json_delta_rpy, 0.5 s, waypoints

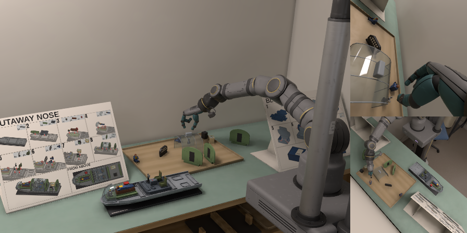R 705 106 90, 22 -2 -97, 63 77 13, 13, tips 12 21 104, 13 57 105, 5 37 62. Base. Camera -670 864 710, 84 -42 -34, -44 -90 2

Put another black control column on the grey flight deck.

{"arm": {"position": {"x": 10.6, "y": -10.2, "z": -50.9}, "rotation": {"roll": -0.7, "pitch": -1.3, "yaw": 2.3}, "thumb": {"thumb_x": 0.6, "thumb_y": 0.9, "thumb_z": 0.0}, "index": {"index_x": 0.0, "index_y": -1.4, "index_z": 0.0}, "middle": {"middle_x": 0.1, "middle_y": -0.8, "middle_z": 0.2}}, "base": {"forward": 0.0, "left": 0.1, "turn_left": 0.0}}
